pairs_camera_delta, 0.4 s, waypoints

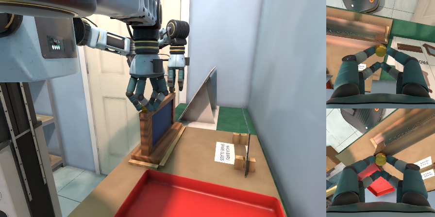R -40 -6 463, 0 96 29, 77 -18 61, 19, tips 19 -17 130, 19 18 131, -19 6 127, -19 -6 127. L 55 -84 713, 0 96 29, 19 -29 94, 19, tips 18 18 130, 19 -18 131, -19 -6 127, -19 6 127. Base. Camera 328, -1 -96 -29

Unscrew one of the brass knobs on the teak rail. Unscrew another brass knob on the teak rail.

R: position x=+4 y=-2 z=+4 rotation rx=+0.4 ry=-18.8 rz=-6.0 grip=-14 thumb thumb_x=+0 thumb_y=+13 thumb_z=-5 index index_x=+0 index_y=-20 index_z=-8 middle middle_x=+0 middle_y=-8 middle_z=-4 ring ring_x=+0 ring_y=+8 ring_z=-4 | L: position x=+1 y=-2 z=+6 rotation rx=-0.1 ry=-18.8 rz=-5.7 grip=-14 thumb thumb_x=+0 thumb_y=-13 thumb_z=-4 index index_x=+0 index_y=+21 index_z=-8 middle middle_x=+0 middle_y=+7 middle_z=-4 ring ring_x=+0 ring_y=-7 ring_z=-4 | base forward=+0 left=+0 turn_left=+0.0
